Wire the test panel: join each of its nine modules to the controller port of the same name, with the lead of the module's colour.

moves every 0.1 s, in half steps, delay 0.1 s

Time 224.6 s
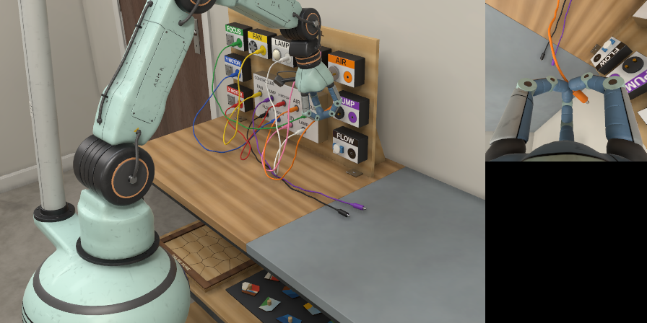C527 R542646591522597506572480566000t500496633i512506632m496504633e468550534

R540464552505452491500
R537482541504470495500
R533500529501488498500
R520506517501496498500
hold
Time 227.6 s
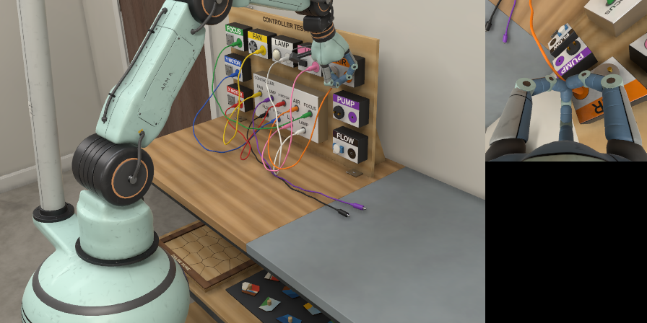C527 R556634613531592523552463577000t500494633i513502632m496502634e474558541

Ri496504498
hold
Rt500508496i493502497m508495494
Ri492501496m509495493
Rt500509495i492499495m510494492
R507502504t500506496i493500496m507496494
R503502503t500498498i497502498m499501497
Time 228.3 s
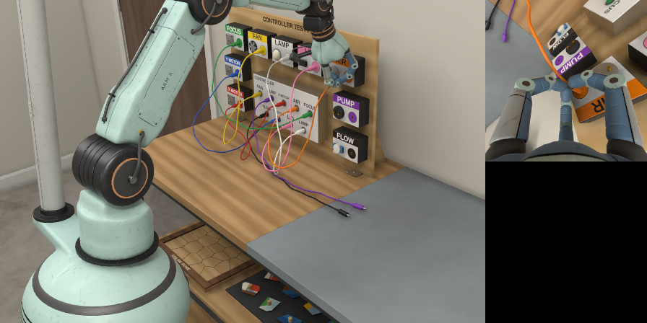C527 R556634613532592523552463577002t500493633i515504632m496502634e474558541

R501502503t500490500i501504500m490506499
R502502501t500488500i502505500m488507499
R501498498t500489500i502505501m489507500
R497496497t500495500
R492490493t500499500m498501501
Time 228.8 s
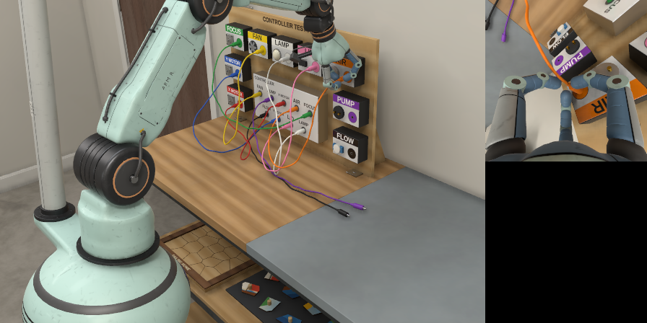C527 R556634614532592523552463577019t500482633i516508632m485508632e474557541

R485484489
R477482478499502502500
R471486466497502503500
R475504452496506507500
R484532443493510510500
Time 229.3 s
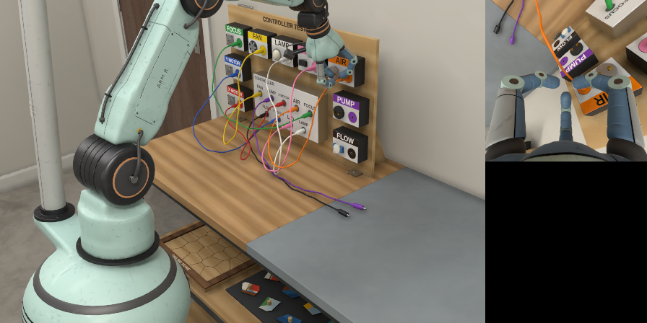C527 R552631610531592523553463577023t500481633i516510633m483510633e470552537

R496562438491512514500
R506582435490514518500
R511592432490516520500
R511594432490516518500
R509594432490516518500
